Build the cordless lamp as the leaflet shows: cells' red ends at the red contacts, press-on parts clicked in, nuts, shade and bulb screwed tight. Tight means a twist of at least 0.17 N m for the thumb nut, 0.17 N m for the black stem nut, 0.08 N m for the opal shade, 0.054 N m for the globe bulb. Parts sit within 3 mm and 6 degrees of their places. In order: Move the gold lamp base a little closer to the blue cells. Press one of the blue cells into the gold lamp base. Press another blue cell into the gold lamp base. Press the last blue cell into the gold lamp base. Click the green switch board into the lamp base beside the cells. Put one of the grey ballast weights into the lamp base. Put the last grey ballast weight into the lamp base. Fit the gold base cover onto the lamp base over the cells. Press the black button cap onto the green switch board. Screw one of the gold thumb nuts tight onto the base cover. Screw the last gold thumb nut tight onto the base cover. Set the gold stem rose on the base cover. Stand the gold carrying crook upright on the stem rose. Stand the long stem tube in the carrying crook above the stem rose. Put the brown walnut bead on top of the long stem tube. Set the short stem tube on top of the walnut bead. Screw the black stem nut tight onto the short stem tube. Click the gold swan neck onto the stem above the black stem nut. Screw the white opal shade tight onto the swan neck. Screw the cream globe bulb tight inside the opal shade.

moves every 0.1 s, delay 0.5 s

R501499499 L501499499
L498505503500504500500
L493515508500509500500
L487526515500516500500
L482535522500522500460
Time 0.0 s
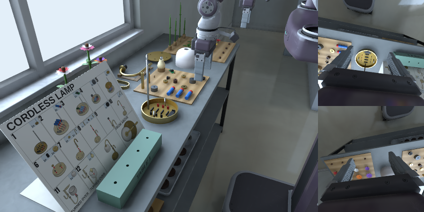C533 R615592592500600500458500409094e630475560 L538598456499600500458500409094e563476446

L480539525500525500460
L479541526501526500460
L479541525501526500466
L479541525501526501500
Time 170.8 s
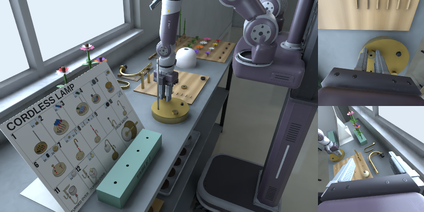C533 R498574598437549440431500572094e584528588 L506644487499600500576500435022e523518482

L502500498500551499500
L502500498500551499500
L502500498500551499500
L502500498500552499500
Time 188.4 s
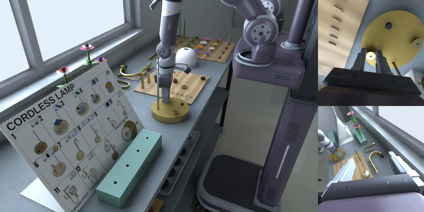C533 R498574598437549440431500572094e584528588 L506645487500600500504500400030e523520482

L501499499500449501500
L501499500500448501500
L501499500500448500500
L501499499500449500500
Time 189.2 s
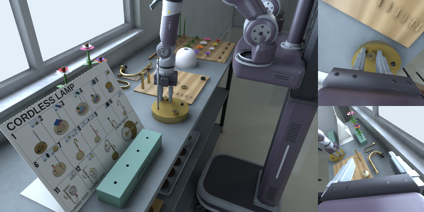C533 R498574598437549440431500572094e584528588 L506645487500600500600500495030e524520482

L501500500500542500500
L501500500500551500500
L501500500500552499500
L501500500500552499500
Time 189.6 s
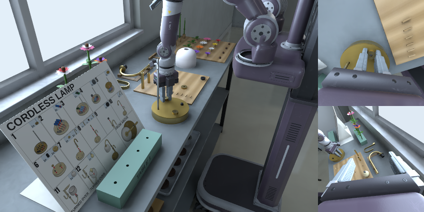C533 R498574598437549440431500572094e584528588 L506645487499600500588501548022e524520482

L501500500500552499500
L502500500500551499500
L502500500500551499500
L502500500500552499500
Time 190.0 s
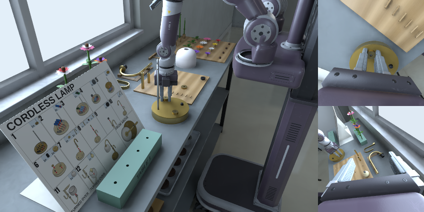C533 R498574598437549440431500572094e584528588 L506645487499600500599501489022e524520482

L502500499500552499500
L502500499500552499500
L502500499500551499500
L502500499500551499500
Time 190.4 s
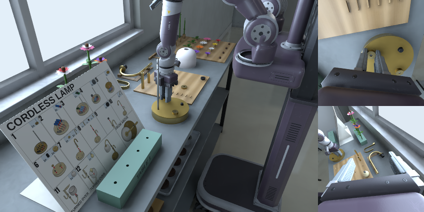C533 R498574598437549440431500572094e584528588 L506645487499600500555500416022e524520482

L502500499500552499500
L502500499500552499500
L502500499500551499500
L502500498500551499500
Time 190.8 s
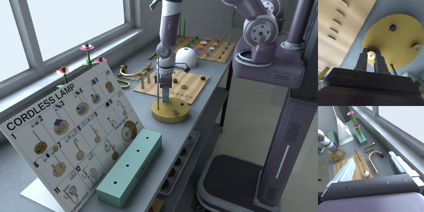C533 R498574598437549440431500572094e584528588 L506645487499600500479500402022e523520482

L502500498500552499500
L502500498500551499500
L501500498500548499500
L501500498500530499500
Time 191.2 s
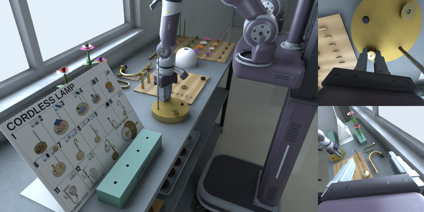C533 R498574598437549440431500572094e584528588 L506645488499600500422499438022e523520482

hold
hold
L501500498500500500500
hold
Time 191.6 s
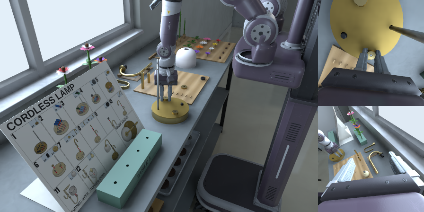C533 R498574598437549440431500572094e584528588 L506645488499600500402499519022e523520482

hold
L501500498500499500510
L501500498500496500508
L501500498500478500500
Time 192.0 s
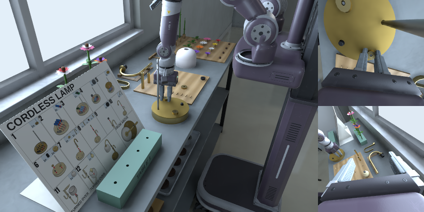C533 R498574598437549440431500572094e584528588 L506645488499600500404499528022e523520482

L500499499499458500500
L500499500499449500500
L500499500500448500500
L501499500500449501500
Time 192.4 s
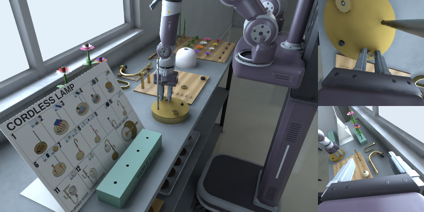C533 R498574598437549440431500572094e584528588 L506645487500600500403500526030e523520482

L501499499500448501500
L501499499500448500500
L501499500500449500500
L501500500500449500500
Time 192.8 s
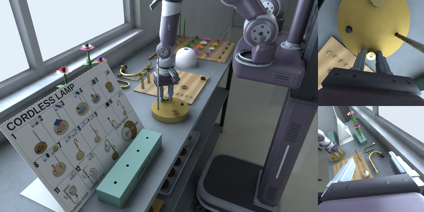C533 R498574598437549440431500572094e584528588 L506645487500600500406500467030e523520482

L500500500500449500500
L500499499500449500500
L501499499499448500500
L501499499499448500500
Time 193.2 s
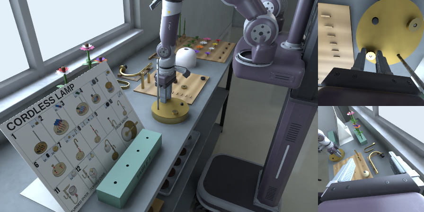C533 R498574598437549440431500572094e584528588 L506645487500600500466500406030e523520482

L501499500500449501500
L501499500500449501500
L501499500500448500500
L500500499500448500500
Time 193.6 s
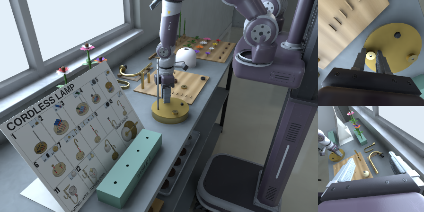C533 R498574598437549440431500572094e584528588 L506645487500600500533500406030e523520482

L500500499499449501500
L501499500499449501500
L501499500500452501486
L501499499500470500500
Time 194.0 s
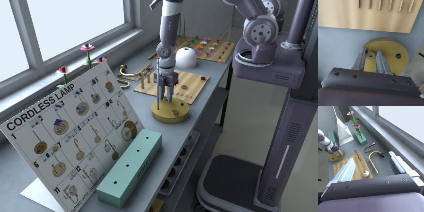C533 R498574598437549440431500572094e584528588 L506645487500600500590500457030e524520482

L501499499500490500500
L501499499500502500500
L501499499500511500500
L501500499500529500500
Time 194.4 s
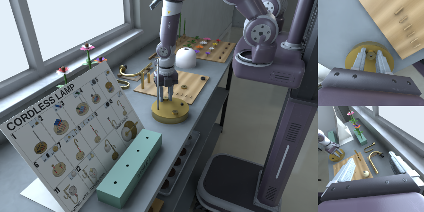C533 R498574598437549440431500572094e584528588 L506645487500600500592501540028e524520482

L501500500501546500500
L501500500501553500500
L501501499500555499500
L501501499500555499500
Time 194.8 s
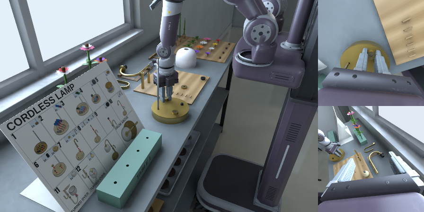C533 R498574598437549440431500572094e584528588 L506645487500600500589500545022e524520482

L501501499500555499500
L501502499500555499500
L501502499500551499500
L502502499500531499500
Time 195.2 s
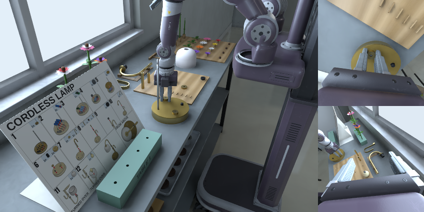C533 R498574598437549440431500572094e584528588 L506645487499600500595501468022e524520482

L502502499500512500500
hold
hold
L502502499500509499500
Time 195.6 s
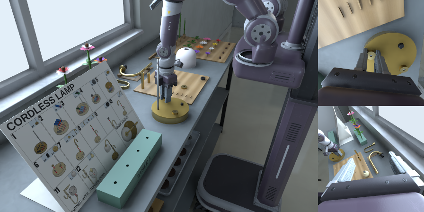C533 R498574598437549440431500572094e584528588 L506645487499600500550500413022e524520482

L502502499500515499500
L502502499500511500500
hold
hold
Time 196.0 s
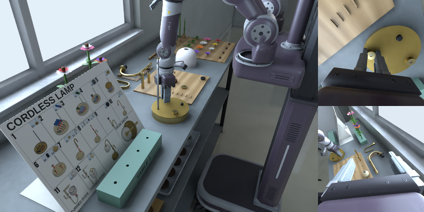C533 R498574598437549440431500572094e584528588 L506645487499600500533500406022e524520482

hold
L502502499499501499510
hold
hold
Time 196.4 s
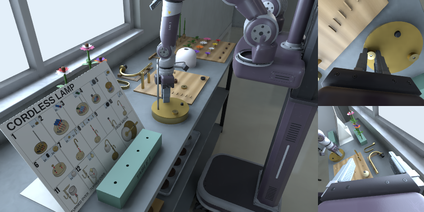C533 R498574598437549440431500572094e584528588 L506645487499600500520500402022e523520482

L501502500500501500500
hold
hold
L502489500500499499500
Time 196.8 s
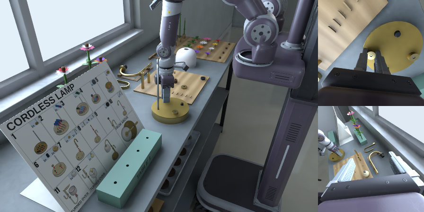C533 R498574598437549440431500572094e584528588 L506645487499600500519500402032e523520482

L503478502501498497500
L510480513505492490500
L519487525510485482512
L522493535514480477500
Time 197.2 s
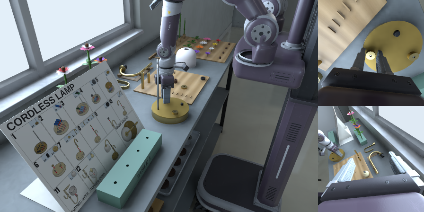C533 R498574598437549440431500572094e584528588 L506645487499600500518500402032e523520482

L524499540516477474500
L524501542517476473500
L524501542517477473500
L523502539516478474500
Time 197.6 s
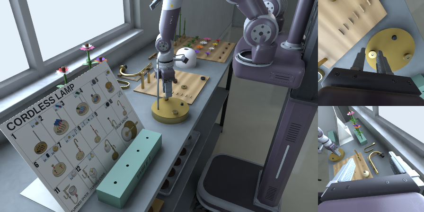C533 R498573598437549440431500572094e584528588 L511638493513599508530504405034e526515481

L520503535514480478500
L515506526510486485500
L511509516505494493500
L507508508
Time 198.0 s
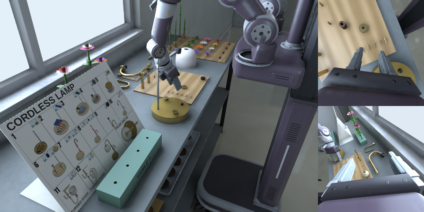C533 R498574598437549440431500572094e584528588 L521638511542582539562506421044e520525481

hold
hold
hold
L504504502500499500500
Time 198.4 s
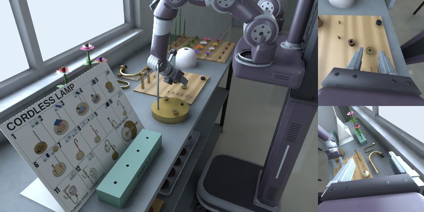C533 R498574598437549440431500572094e584528588 L528641522549565558576500435044e516537483

L507509505
L508511507
L507510508
L506509506
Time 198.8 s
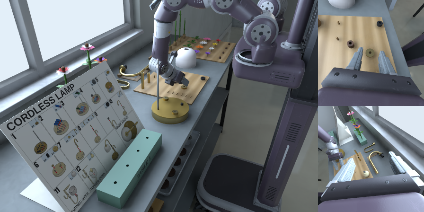C533 R498574598437549440431500572094e584528588 L528642523549564559577500436044e516538484

L505506504
L503503502
hold
hold
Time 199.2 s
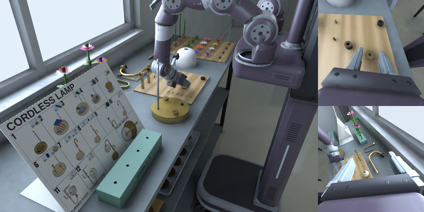C533 R498574598437549440431500572094e584528588 L531646526549564559577500436044e516542487

L501499499500500500480
hold
hold
hold
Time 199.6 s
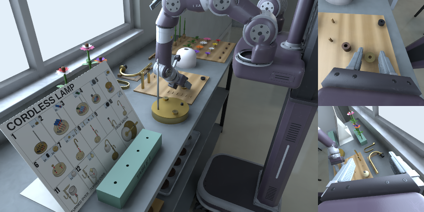C533 R498574598437549440431500572094e584528588 L532648528549564559577500436044e516543488

hold
hold
L501487499
L502475498500498500500
